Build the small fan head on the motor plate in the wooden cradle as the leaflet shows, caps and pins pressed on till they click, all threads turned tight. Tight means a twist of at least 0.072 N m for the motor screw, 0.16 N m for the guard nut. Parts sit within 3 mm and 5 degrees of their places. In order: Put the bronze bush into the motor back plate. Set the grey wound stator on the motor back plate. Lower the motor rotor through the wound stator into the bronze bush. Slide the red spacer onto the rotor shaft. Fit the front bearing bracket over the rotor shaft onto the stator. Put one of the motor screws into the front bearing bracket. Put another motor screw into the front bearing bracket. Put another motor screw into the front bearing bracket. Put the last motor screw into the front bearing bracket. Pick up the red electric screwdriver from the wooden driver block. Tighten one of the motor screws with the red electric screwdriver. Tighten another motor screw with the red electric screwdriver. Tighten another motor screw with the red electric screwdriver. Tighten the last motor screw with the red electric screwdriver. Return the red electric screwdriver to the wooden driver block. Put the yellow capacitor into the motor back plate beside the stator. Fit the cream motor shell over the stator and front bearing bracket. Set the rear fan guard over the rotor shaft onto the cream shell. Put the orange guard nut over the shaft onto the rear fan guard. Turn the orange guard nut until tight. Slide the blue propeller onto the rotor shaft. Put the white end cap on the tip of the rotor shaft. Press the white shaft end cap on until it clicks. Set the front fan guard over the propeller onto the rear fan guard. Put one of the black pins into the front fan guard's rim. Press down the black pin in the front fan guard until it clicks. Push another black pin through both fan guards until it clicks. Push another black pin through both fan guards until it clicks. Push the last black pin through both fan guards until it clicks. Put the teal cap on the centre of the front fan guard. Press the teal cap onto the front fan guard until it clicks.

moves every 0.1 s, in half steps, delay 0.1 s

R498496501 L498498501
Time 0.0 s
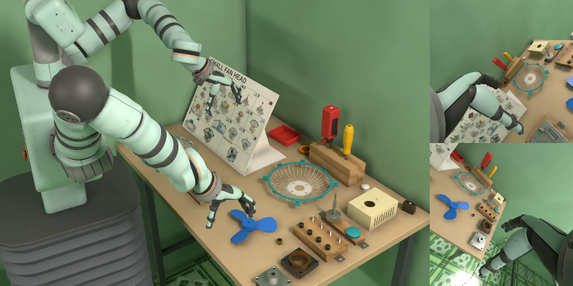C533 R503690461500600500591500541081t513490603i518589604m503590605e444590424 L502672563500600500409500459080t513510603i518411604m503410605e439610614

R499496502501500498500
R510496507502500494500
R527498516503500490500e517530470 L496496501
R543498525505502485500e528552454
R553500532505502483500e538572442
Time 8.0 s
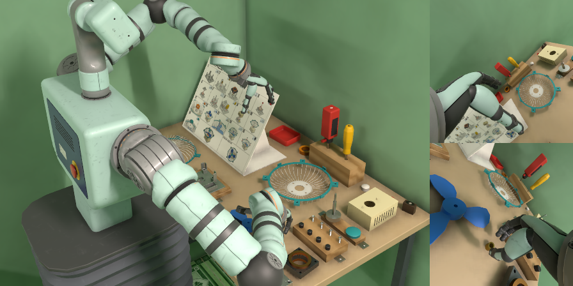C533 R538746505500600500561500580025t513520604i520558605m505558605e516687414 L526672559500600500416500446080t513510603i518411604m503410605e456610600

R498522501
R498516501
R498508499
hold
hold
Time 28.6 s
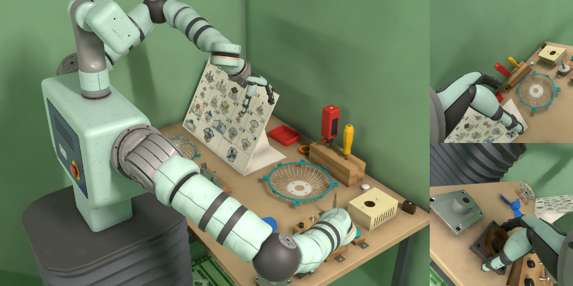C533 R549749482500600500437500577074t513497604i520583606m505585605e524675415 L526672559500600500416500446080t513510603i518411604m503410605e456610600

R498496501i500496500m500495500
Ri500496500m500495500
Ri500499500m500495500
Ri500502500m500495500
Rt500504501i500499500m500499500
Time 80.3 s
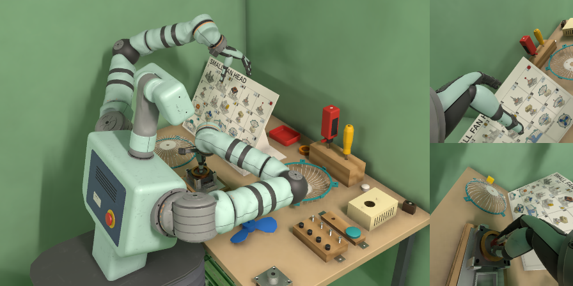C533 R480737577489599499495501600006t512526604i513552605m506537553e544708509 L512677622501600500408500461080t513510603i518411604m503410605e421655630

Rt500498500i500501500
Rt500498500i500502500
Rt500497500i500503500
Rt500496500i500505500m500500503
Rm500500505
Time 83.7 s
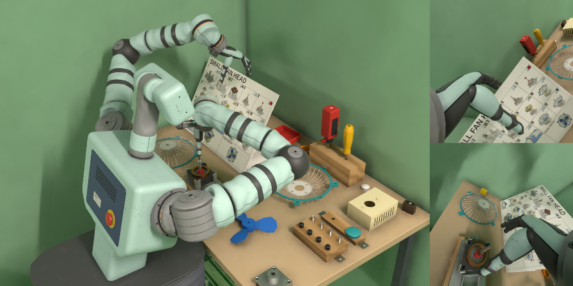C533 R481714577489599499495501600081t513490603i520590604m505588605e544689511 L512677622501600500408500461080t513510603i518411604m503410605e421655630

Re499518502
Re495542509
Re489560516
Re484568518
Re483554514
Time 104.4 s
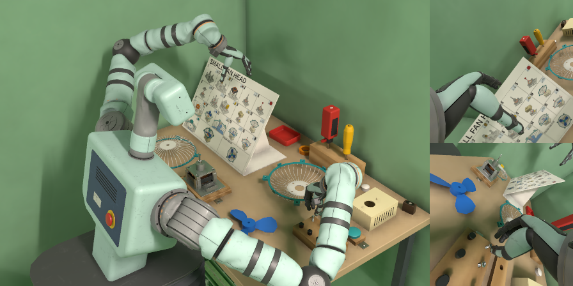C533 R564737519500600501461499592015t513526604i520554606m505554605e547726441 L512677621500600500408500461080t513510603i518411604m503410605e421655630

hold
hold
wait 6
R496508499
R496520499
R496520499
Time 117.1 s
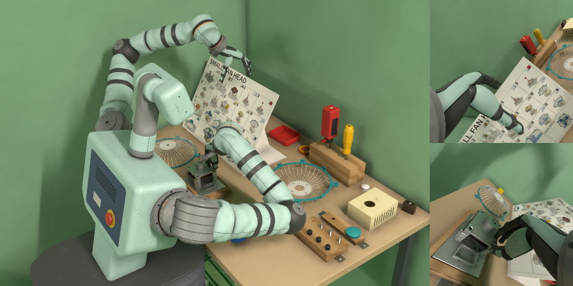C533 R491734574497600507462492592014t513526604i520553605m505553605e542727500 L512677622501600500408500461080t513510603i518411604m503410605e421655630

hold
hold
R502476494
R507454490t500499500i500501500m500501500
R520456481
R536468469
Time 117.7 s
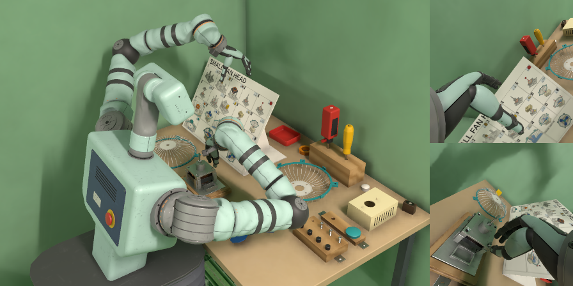C533 R492728573497600507462492592015t513526604i520553605m505553605e544723501 L512677622501600500408500461080t513510603i518411604m503410605e421655630

R558486450498500499500e528502440
R577502435e527516414
R589510426496500499500e526518399
R593510423e519514393
R593510423496500499500e510512395
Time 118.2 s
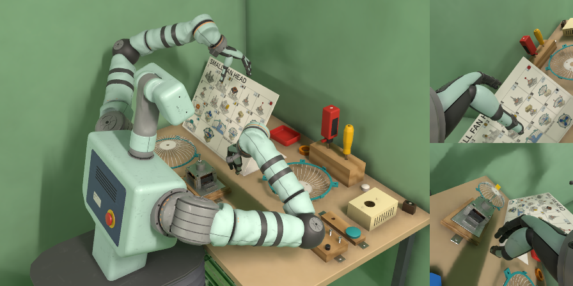C533 R514727555497600506462493592016t513525604i520554605m505554605e552723476 L512677622501600500408500461080t513510603i518411604m503410605e421655630

R594512421e503508399
R596512422495500496500e495506403
R596512422e491502412
R596512422496500499500e486498419
R595514424494500498500e485496429
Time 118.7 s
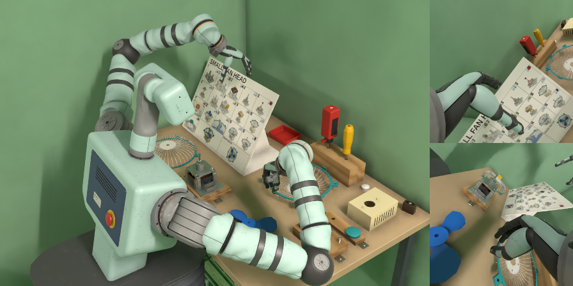C533 R540731534498600504461496592016t513525604i520554605m505554605e551725450 L512677621500600500408500461080t513510603i518411604m503410605e421655630

R593512423e484492441
R593512423497500497500e486492450
R587510430497500497500e490490462
R576510439495500496500e493492475
R552512457
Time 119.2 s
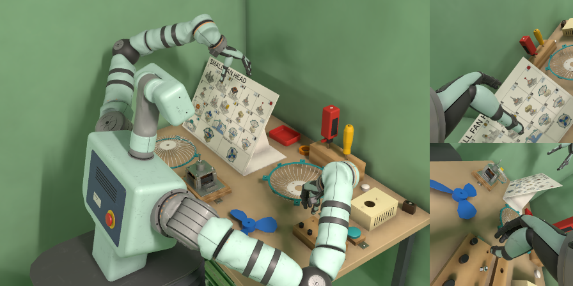C533 R565734515500600501461499592016t513525604i520554605m505554605e547723436 L512677621500600500408500461080t513510603i518411604m503410605e421655630

R526516476
R509510490
hold
hold
hold
hold
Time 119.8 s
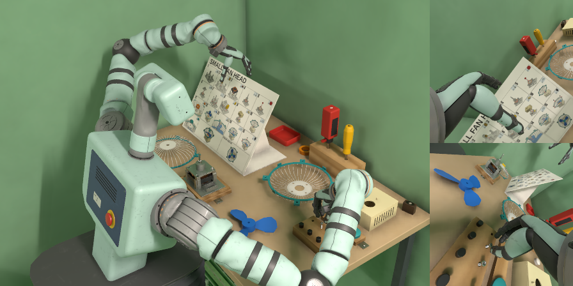C533 R569737512500600500461500592016t513525604i520554605m505554605e546723435 L512677621500600500408500461080t513510603i518411604m503410605e421655630

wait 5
R498496501
hold
hold
hold
R497510497
R497520497
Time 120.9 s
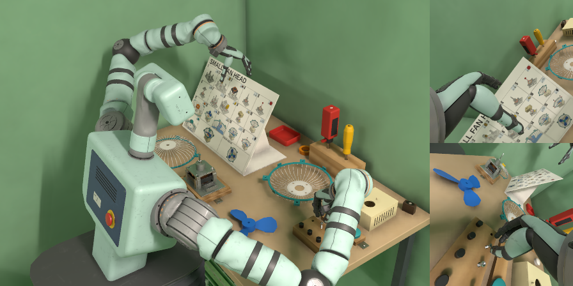C533 R568737512500600500461500592016t513525604i520554605m505554605e546723435 L512676621500600500408500461080t513510603i518411604m503410605e421655630

R497520497499500502500
R497514497
R498506499
R498500499
hold
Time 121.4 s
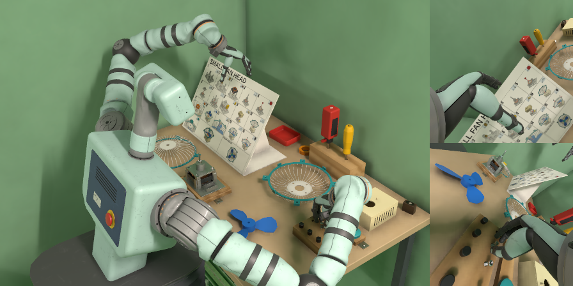C533 R568742512499600500461500592016t513525604i520554605m505554605e545726435 L512677621500600500408500461080t513510603i518411604m503410605e421655630

Rt500503500i500497500m500498500
Rt500505500i500495500m500495500
Rt500505500i500494500
Rt500505500i500494500m500495500
Rt500504500i500494500m500495500
Rt500504500i500494500m500495500
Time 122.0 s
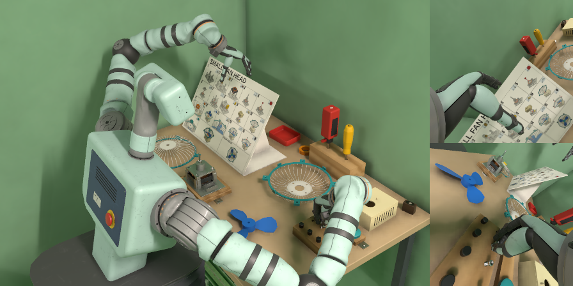C533 R568742512499600500461500592004t513531605i520547606m505547605e545726434 L512677621500600500408500461080t513510603i518411604m503410605e421655630

Rt500501500m500499500
Rt500505498i499498498m500499498
Rm500499499
Rt501507498i499498499m500496499
hold
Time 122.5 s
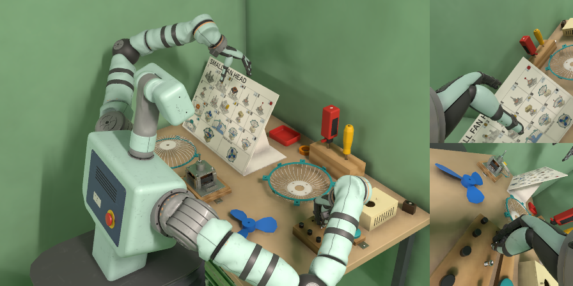C533 R568742512499600500461500592001t513532604i520544605m505547605e545726434 L512677621500600500408500461080t513510603i518411604m503410605e421655630

hold
hold
hold
R498482499
R498466499
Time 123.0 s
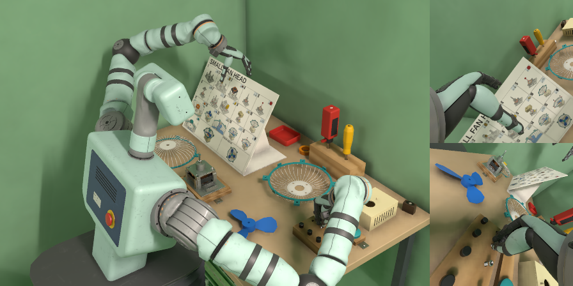C533 R568740512499600500461500592000t513532604i520544606m505546606e545725434 L512677621500600500408500461080t513510603i518411604m503410605e421655630

R498460499
R498458499
R496458501
R489464507
R470474523e509498517
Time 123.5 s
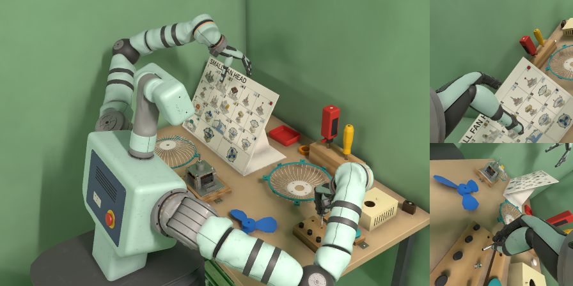C533 R567730512500600500461500592000t513532604i520544606m505546606e548718435 L512676621500600500408500461080t513510603i518411604m503410605e421655630

R451482540t499505499e510508528
R431484559e513506539
R414484573502500501500e516504551
R407482577e519504564
R406482579e520502575
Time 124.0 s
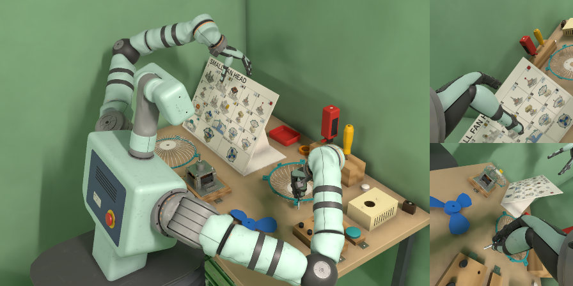C533 R548726529500600500461500592000t513532605i520544606m505546606e552718446 L512677621500600500408500461080t513510603i518411604m503410605e421655630

R408482579e519498583
R406480579e515494592
R407482577e509492597
R407482577e501488602
R406482579e494488607
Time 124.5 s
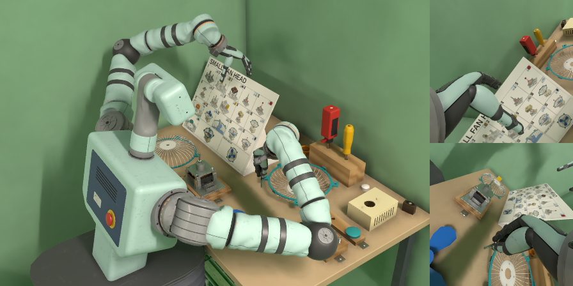C533 R523722551500600499461501592000t513532605i520544606m505546606e556715472 L512677621500600500408500461080t513510603i518411604m503410605e421655630

R406480579504500501500e485484608
R408482577e477482608
R408484577e468482607
R407488577e459486605
R407494575e450490598
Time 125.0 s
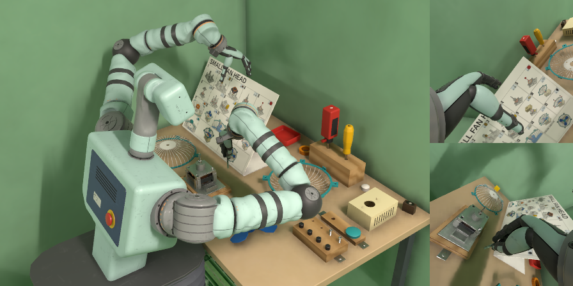C533 R498719573500600500461500592000t513532605i520544606m505546606e549708501 L512677622500600500408500461080t513510603i518411604m503410605e421655630

R418500567e448496583
R432506555e452502563
R456514535
R478518517
R490514505
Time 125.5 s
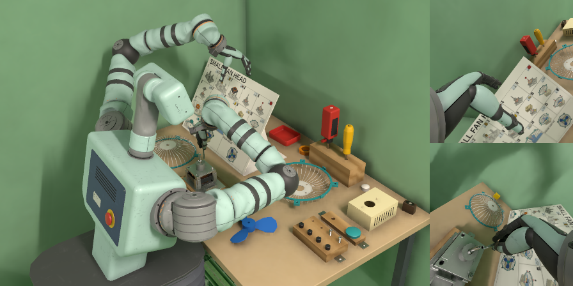C533 R483722586500600500461500592000t513532605i520544606m505546606e539708516 L512677622501600500408500461080t513510603i518411604m503410605e421655630

hold
hold
hold
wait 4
R501496496
R502496494
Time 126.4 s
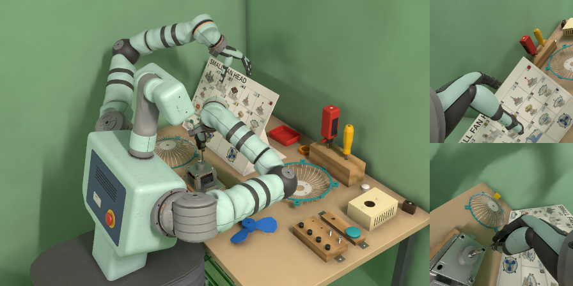C533 R482723586499600501461499592000t513532605i520544606m505546606e538709516 L512677622501600500408500461080t513510603i518411604m503410605e421655630

hold
hold
hold
R501500496504500499500
R501502496507500498500
R501502496507500498500
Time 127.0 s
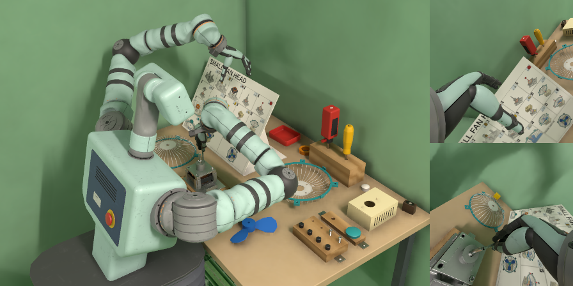C533 R483723586500600503461497592000t513532605i520544606m505546606e539710515 L512677622501600500408500461080t513510603i518411604m503410605e421655630

R499500496507500498500
R499498496
R499498496500500500500
hold
hold
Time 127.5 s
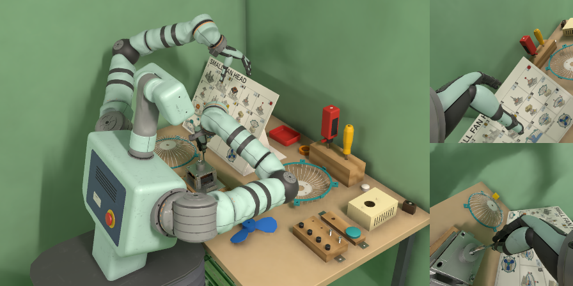C533 R483724586501600506461495592000t513532605i520544606m505546606e539712515 L512677622501600500408500461080t513510603i518411604m503410605e421655630

R499496498
hold
hold
R499496498t501506498m500496498
R496496499
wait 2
Ri499496499m500498499
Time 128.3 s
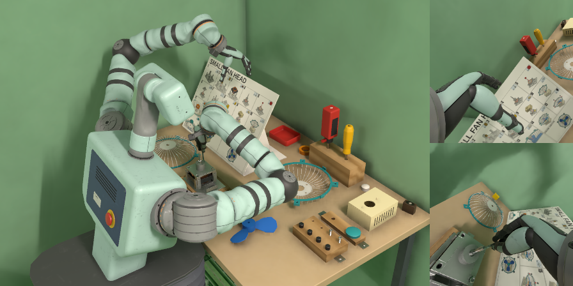C533 R482723586501600506461495592000t513532605i520544606m505545605e539711515 L512677622501600500408500461080t513510603i518411604m503410605e421655630

hold
hold
hold
hold
R501502498499500502500
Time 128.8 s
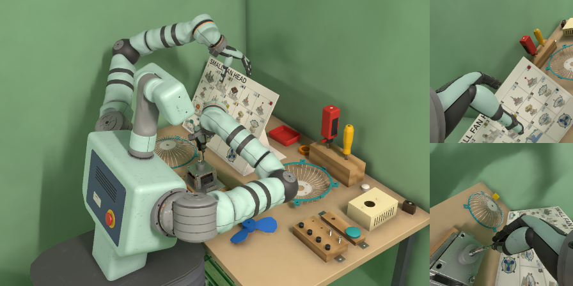C533 R483723586501600506461495592000t513533605i520544606m506546606e539711515 L512677622501600500408500461080t513510603i518411604m503410605e421655630

R501506498
R499506496
R499504496
hold
hold
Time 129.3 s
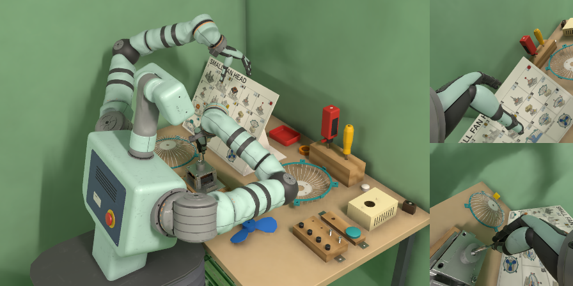C533 R483725586500600506461495592000t513533605i520544606m506546606e539713514 L512677622501600500408500461080t513510603i518411604m503410605e421655630

R499498498
hold
hold
hold
hold
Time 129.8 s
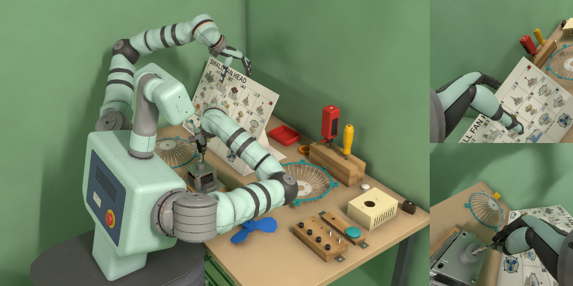C533 R483726586500600506461495592000t513533605i520544606m506546606e539713514 L512677622501600500408500461080t513510603i518411604m503410605e421655630

R501510498
R501524498502500501500
R499528496
R499526496
R499518498
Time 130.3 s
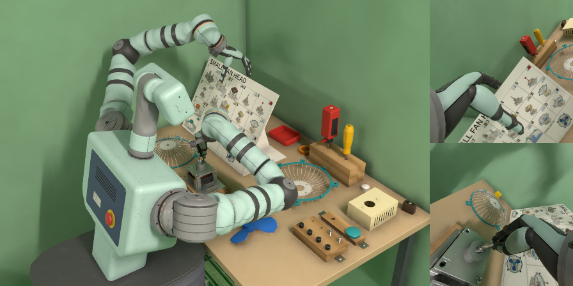C533 R483731586500600506461494592000t513533605i520544606m506546606e538718513 L512677622500600500408500461080t513510603i518411604m503410605e421655630

R499510498e494518498
hold
hold
hold
hold
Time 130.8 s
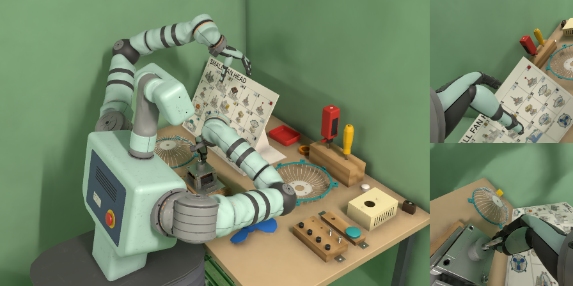C533 R483733586500600506461494592000t513533605i520544606m506546606e538720512 L512677622501600500408500461080t513510603i518411604m503410605e421655630

Rt500502499i500498499m500498499
Rt499500500i500499500m500499500
Rt500499500i500501500m500501500
Rt500499500i500502500m500502500
Rt500498500i500503500m500503500
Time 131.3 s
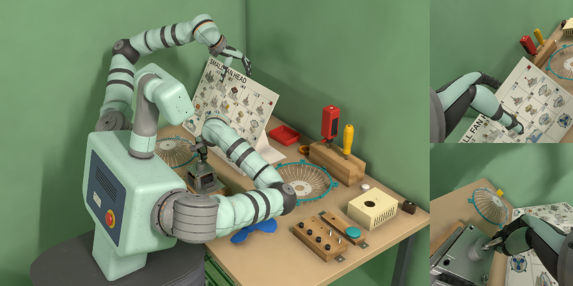C533 R483733586500600506461494592002t513531605i521545606m506546606e538720512 L512677622501600500408500461080t513510603i518411604m503410605e421655630

Rt500498500i499503500m500503500
Rt500494499i500512500m500507499
Rt500495499i500511499m500505499
Rt500498500i500508500m500503500
Ri500503499
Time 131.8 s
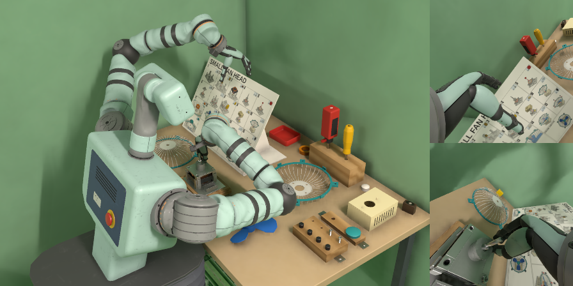C533 R483733586500600506461494592015t513526604i520552606m506553605e538720512 L512677622501600500408500461080t513510603i518411604m503410605e421655630

Ri500500499m500499500
Ri500499499
Ri500499500
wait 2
R501476496
R505456491t500499500i500501500m500501500
R516454482
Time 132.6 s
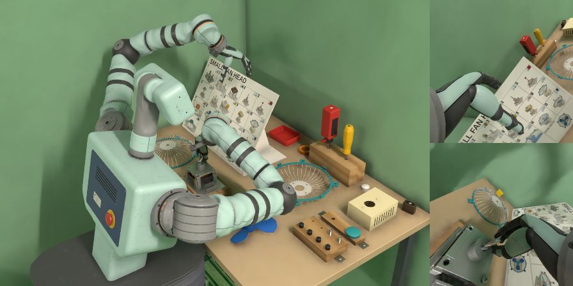C533 R483730586500600506461494592014t513526605i520553605m506553605e539717513 L512677622500600500408500461080t513510603i518411604m503410605e421655630

R530464469
R550482452
R569496437498500499500e540514428
R580504426496500501500e541522412
R586508419e538520399
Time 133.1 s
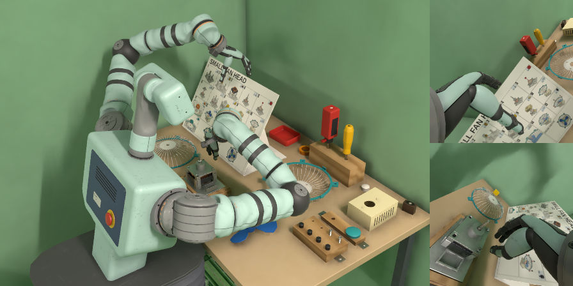C533 R496725574500600506461494592016t513525605i520554605m506554605e549716497 L512677622501600500408501461080t513510603i518411604m503410605e421655630

R587510417e532518393
R587510417496500499500e523516392
R588510420e513514391
R588510420e504510393
R587510417496500499500e498506395
